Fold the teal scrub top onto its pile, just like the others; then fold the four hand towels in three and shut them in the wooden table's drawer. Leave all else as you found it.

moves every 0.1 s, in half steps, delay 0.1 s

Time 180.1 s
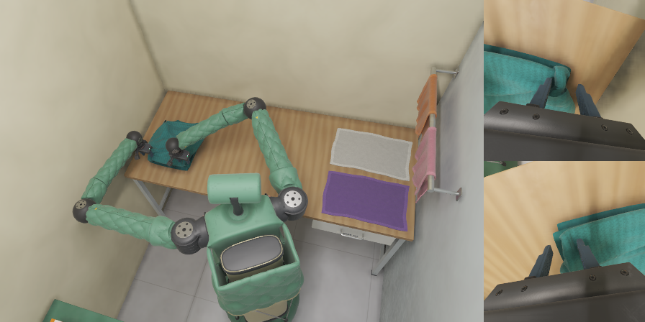C557 R373948542504599512404500527047e490851554 L314948558503599512404500527047e282874429

R510436519495500502500 L516436516495500502500
R513428523495500502508 L522428519495500502508e514476544
R513430523495500502500 L523428520495500502500
R510430524495500502507 L522428521495500502508
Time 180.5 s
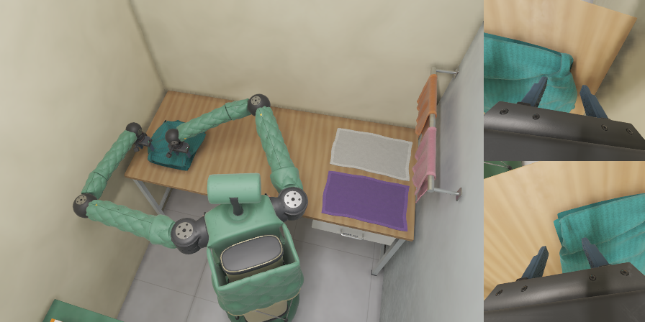C557 R375934547502600508404500527065e496845555 L318934562503600508404500527064e284868435

R511432526 L524432522495500502500
R511430529496500503506 L527430526496500503506
R511436529495500502500 L526436523496500503500
R511442526e505488498 L525440521496500503500e524480547
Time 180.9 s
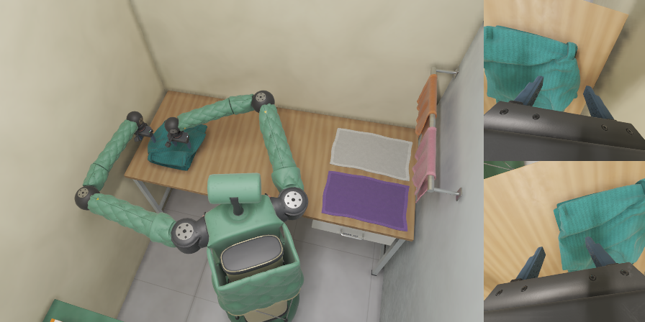C557 R376920554501600505404500527078e501841555 L322920568501600505404500527078e287864442

R508458518497500501500e496492498 L519454515497500501500e519484540
R506474510 L514474508e516494534
R503486504 L505486503
L503494499
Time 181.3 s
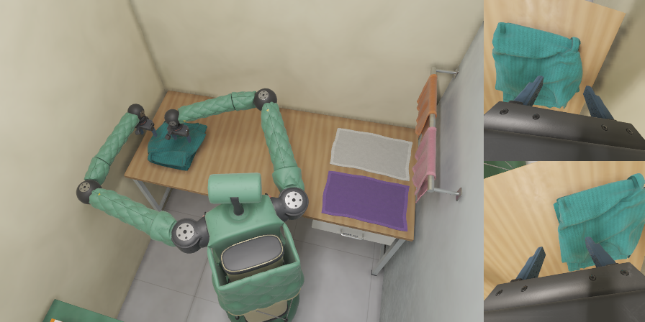C557 R377914557501600503404500527078e502838555 L325914570501600504404500527078e289860446

hold
hold
R513508514500500504500 L507506517
R521520532502500508494 L510520540499500502500
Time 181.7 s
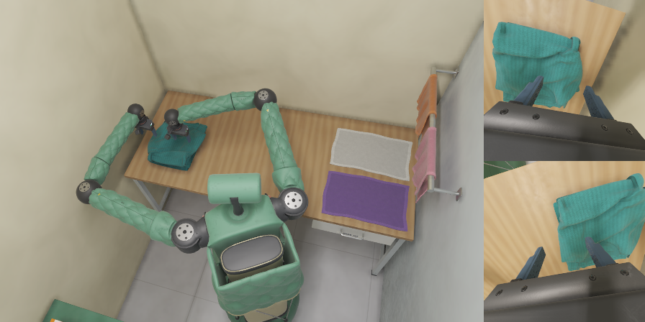C557 R378915558500600504404499527078e504839555 L325914572501600504404500527078e289861448

R535536553502500513500 L515534565497500501500
R540544565502500517495 L514542583497500501500
R544550574502500517500 L515548590e559526596
R541546570502500517495 L515548586499500502500e565524597
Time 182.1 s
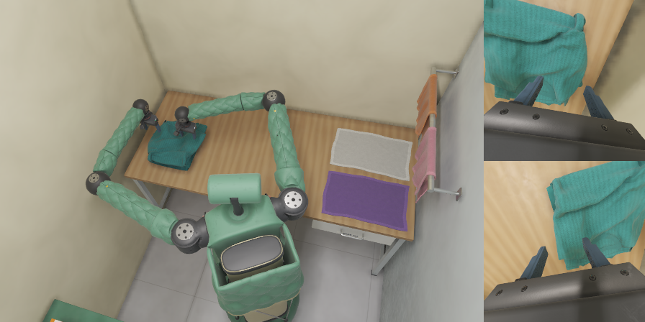C557 R385924572489599505404488527068e516847559 L327924589501600501404500527078e298864463

R542548569504500518500e549558511 L513546585499498502500e575528596
R541544566505500516497e544552508 L512544582e578534595
R534534555504500514500e531544506 L511534568
R524528536501500510500 L509526546499500502500
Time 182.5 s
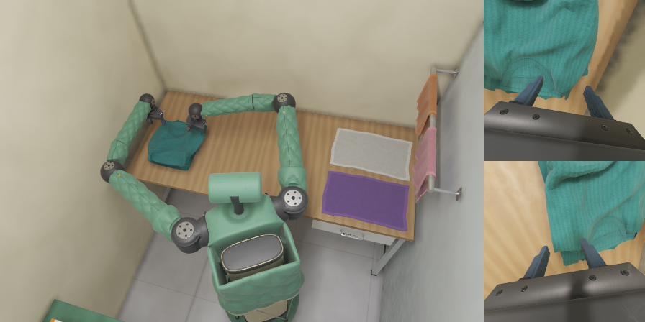C557 R393935588477597507407476526060e528856561 L329935608500600500404500527078e310868480

R513512518 L505512523
L503500506502500501500
hold
hold
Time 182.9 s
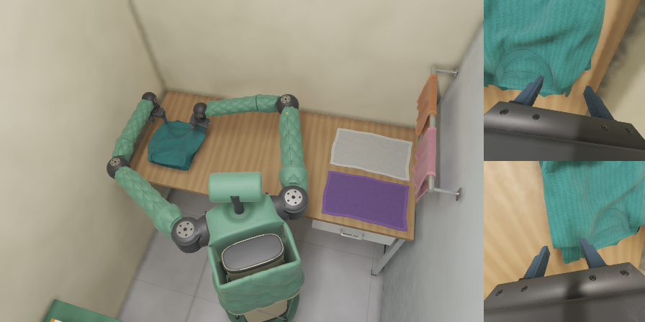C557 R394936589476597507407475527060e530857561 L330936610500600500404500527078e313869483

R504502500 L503500499
R505510503 L502506501
R505518503 L502516501
R504524502502500501497 L501522503
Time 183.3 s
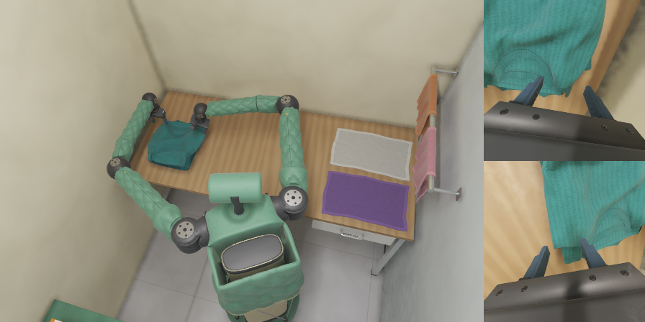C557 R395939590476597507407475527060e530859561 L330938610500600500404500527078e313871483

R504528500 L499526502
R504530500 L500526500
R505530503 L500526500
R505530503500500500497 L499526502
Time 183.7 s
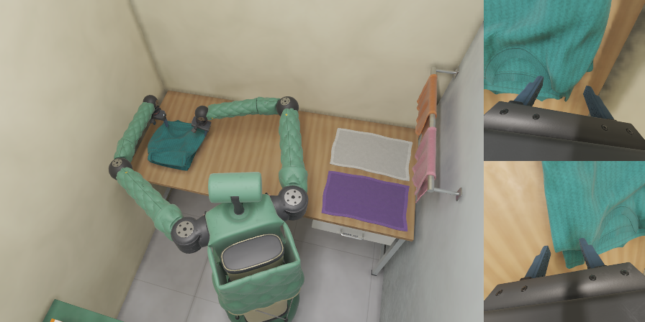C557 R395947591475597508407474526054e530863561 L329946611500600500404500527078e314874484

R505530503 L501526503
R505530503 L502526501
R505530503 L502528501e528522524
R506526501e481528501 L499524502
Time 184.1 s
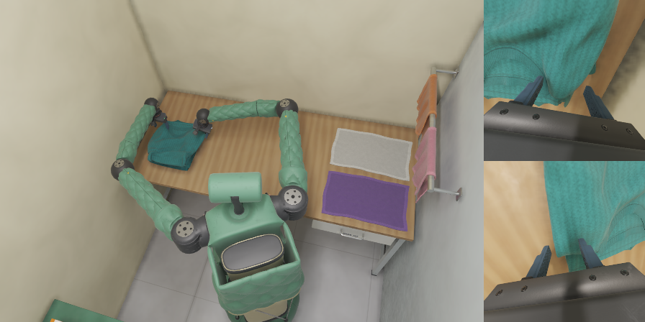C557 R396954592475597507407474526054e530867561 L328953612500600500404500527078e315877485

R504520500e484522500 L502514501
R504510500 L503508499
hold
R503498499 L501498498
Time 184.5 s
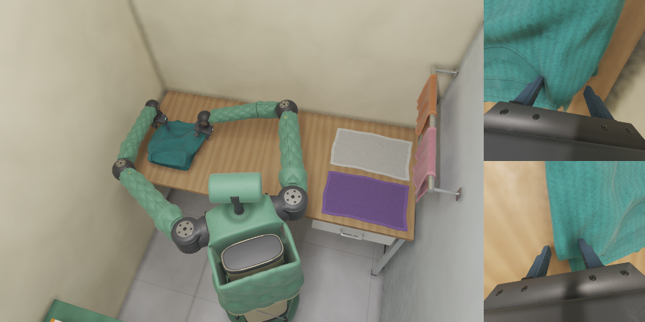C557 R396957592475597507407474526054e530868561 L328955612500600500404500527078e316878486

hold
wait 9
R501498498499500502493 L504496497500500500494
R501498498499500502489 L504498497500500500487
R503500499500500500500 L504500497
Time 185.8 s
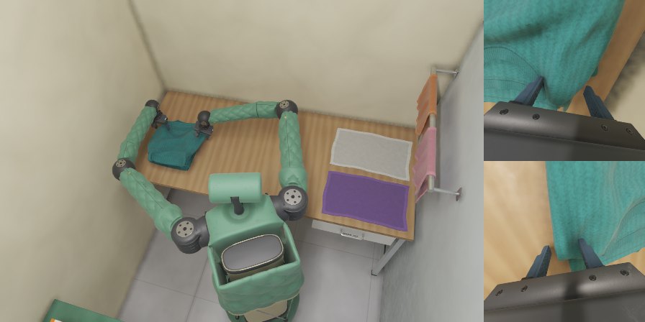C557 R396957592475597507407474527043e530869561 L328955612500600500404500527065e316879486

R501498498500500500494 L505500498500500500490
R501498498 L505498498500500500490
L504496497500500500503
hold
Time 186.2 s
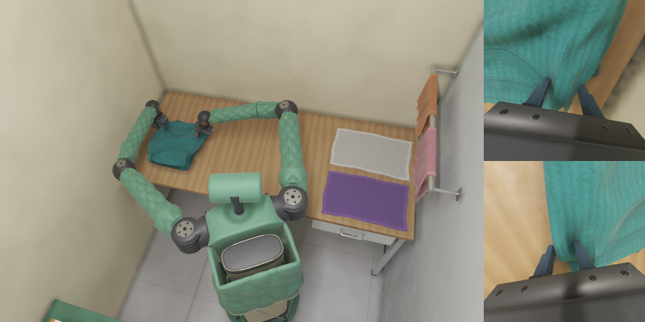C557 R396957592475597507407474527037e530869561 L329956612500600500404500527055e316879486

R501496498501500498495 L502496496500500500494
L504496497
hold
R503496499
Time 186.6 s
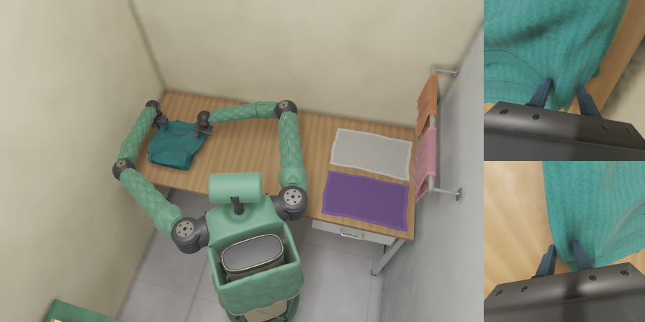C557 R396957592476597507407475526032e529869561 L329956612500600500404500527049e316879486

R503496499499500502496 L504496497501500503493
hold
L504496497500500500500
hold
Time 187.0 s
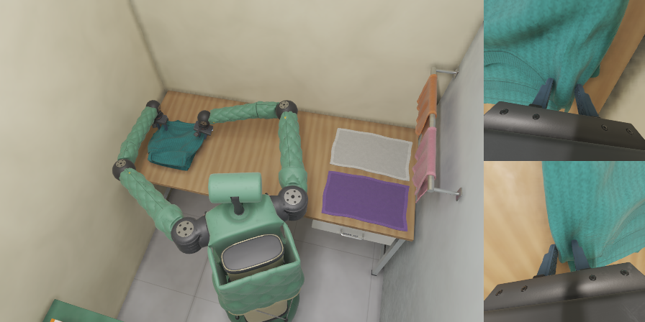C557 R396957592475597507407474527028e529869561 L329956612500600500404500527042e316879486

R501496498
R501496498500500500494 L503496499500500500492
hold
L504496497
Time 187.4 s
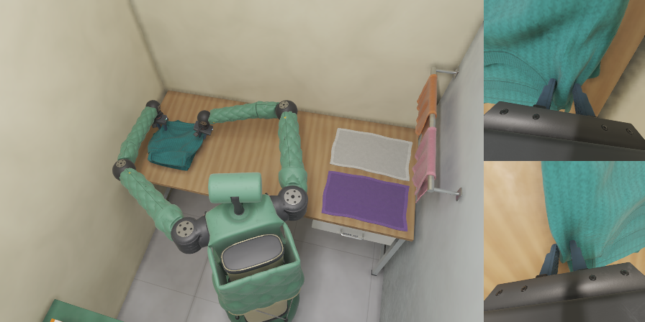C557 R395957592475597507407474527022e529869561 L329956612500600500404500527035e316879486

hold
hold
R503496499502500501496 L504496497500500500493
hold
R501496498
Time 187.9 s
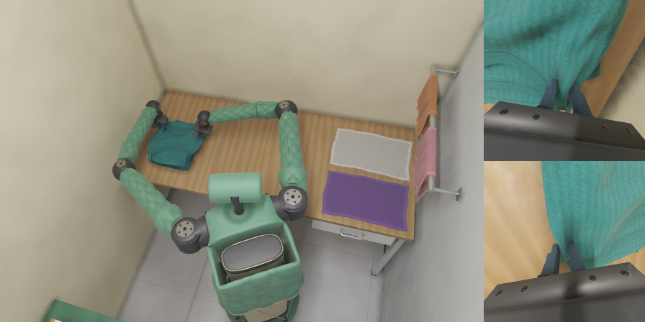C557 R395957592475596507407474526018e529869561 L329956612500600500404500527028e316879486

R501496498500500500495 L504496497500500500492
hold
R501496498500500500496 L504496497500500500493
L505496498
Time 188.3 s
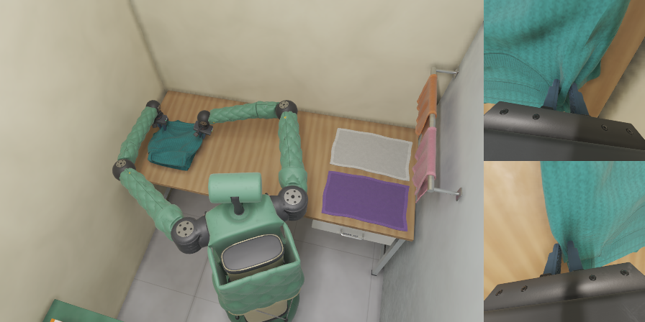C557 R395957592475596507407474526010e529869561 L329956612500600500404500527014e316879486

R501496498500500500497 L505496498500500500493
hold
L504496497500500500495
R501496498 L505496496502500501495
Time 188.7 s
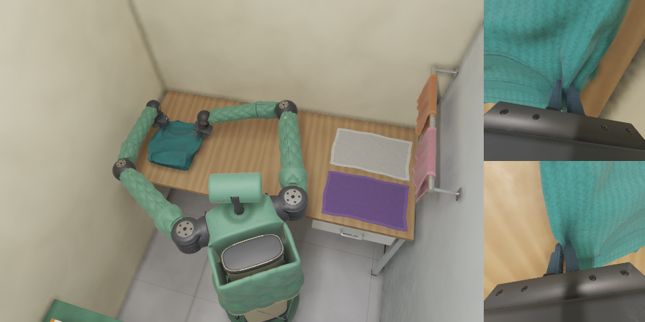C557 R395957592475596507407474526006e529869561 L330956612500600500404500527010e316879486

L504498497502500501495
hold
hold
L504496497
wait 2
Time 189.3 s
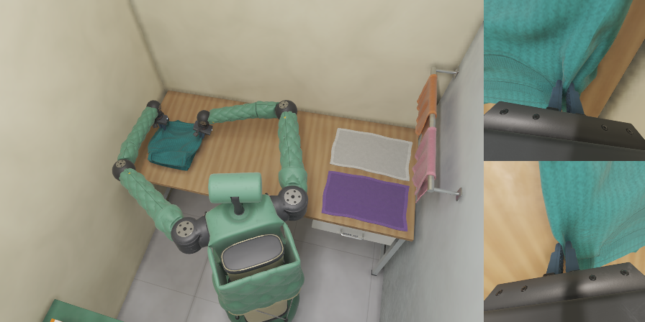C557 R395956592475596507407474526006e529869561 L330956612500600501404500527009e316879485

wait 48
R502490496499500497500 L502490496
R500482496 L501482494
R498470492498500495500 L500472491
R500462488498500492500 L501462489
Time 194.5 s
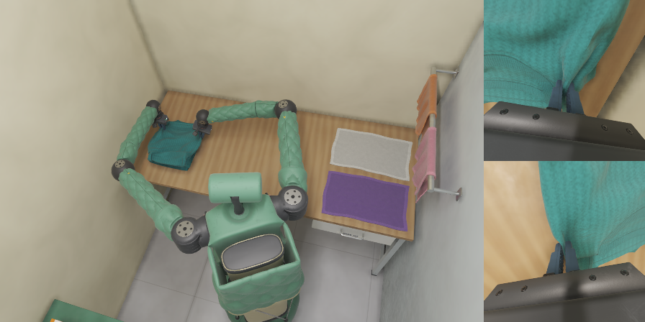C557 R394952591478597506406477527006e527867561 L330952611500600501404500527009e315878484

R498458487499500490500 L500456487
R498460487497500489500 L500458487
R497458489496500491500 L500460488e511488513
R497460489496500491500 L501460489
